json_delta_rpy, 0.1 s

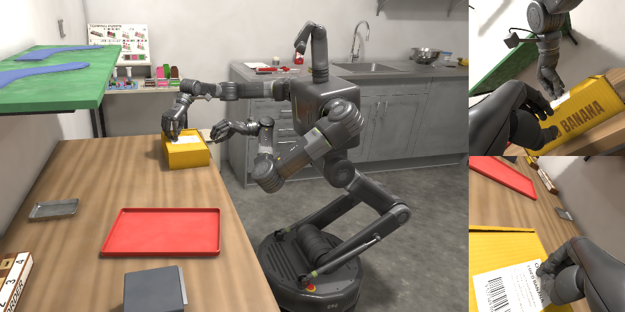R 616 -94 89, 11 13 -99, 65 74 17, 0, tips 14 45 119, 24 52 126, 3 47 124, -13 50 122, -28 53 109. L 452 -105 70, 78 4 -62, -62 -5 -78, 16, tips 15 -31 124, 21 -62 125, 4 -62 125, -12 -63 121, -27 -65 110. Base. Camera 683 1194 595, -21 -88 -42, -97 23 2

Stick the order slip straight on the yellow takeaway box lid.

{"left": {"position": {"x": 7.3, "y": 1.4, "z": -4.6}, "rotation": {"roll": 0.0, "pitch": 0.4, "yaw": 0.0}}}
